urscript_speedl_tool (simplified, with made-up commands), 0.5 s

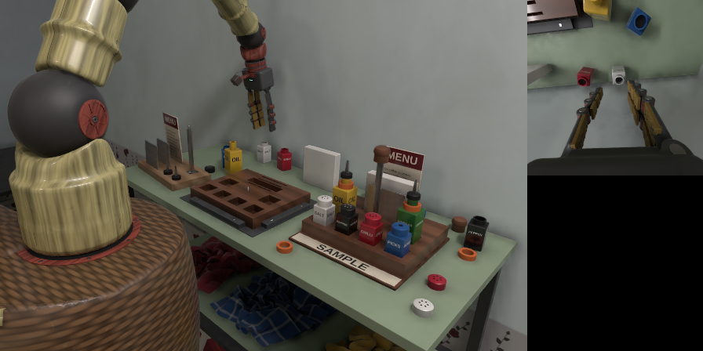R 7 325 1272, 15 98 13, -66 1 75, 52. Base. Camera 460, 0 37 93, 100 -1 0

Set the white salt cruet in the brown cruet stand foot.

speedl(in_tool([0.008, 0.000, 0.035, 0.00, 0.00, 0.00]), a=5)
rq_move(155)
set_base([0.000, 0.000, 0.000])
